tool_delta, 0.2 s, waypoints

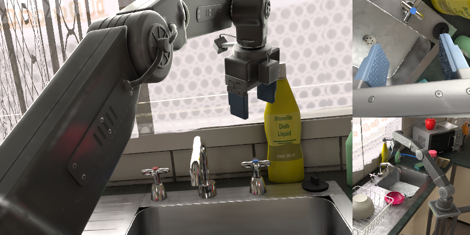R 136 127 745, 0 94 33, 78 -20 59, 70. Camera 1235, -2 18 98, 99 12 0

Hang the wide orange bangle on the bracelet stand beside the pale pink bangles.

R500499499500500500500
